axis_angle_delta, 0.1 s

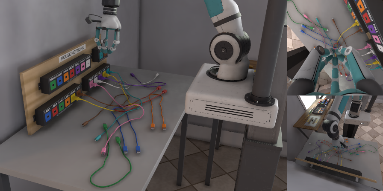R 577 -81 300, -1 24 -97, 2 -97 -24, 14, tips 0 -16 146, 14 -5 146, 9 12 146, -8 12 146, -14 -5 146. Base. Camera -9 1155 707, 29 -86 -41, -94 -33 3

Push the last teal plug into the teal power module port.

position: -1.2 4.1 -3.9; rotation: -0.25 0.11 -0.96 1.0; gripper: 3.0; thumb: 0.0 -0.8 0.0; index: 0.8 -0.3 0.0; middle: 0.4 0.6 0.1; ring: -0.5 0.6 0.1; little: -0.8 -0.2 0.1
base: 0.0 0.0 0.0
